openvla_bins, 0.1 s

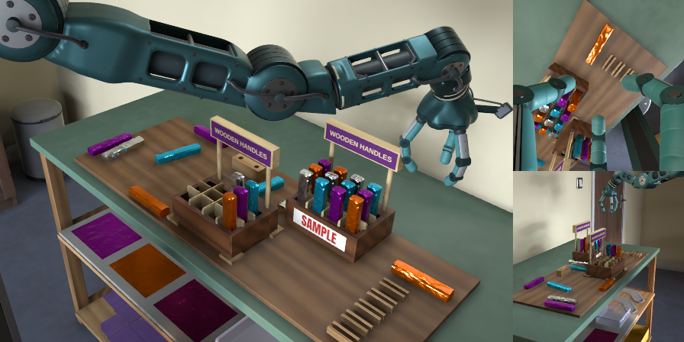R 326 -9 1005, 0 85 53, -65 40 -65, 63, tips 0 -40 152, 35 20 152, -34 20 152. Base. Camera 834, 2 -84 -55

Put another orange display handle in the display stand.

128 128 128 128 129 129 109 128 128 128 128 128 128 128 128 128 128 128 128
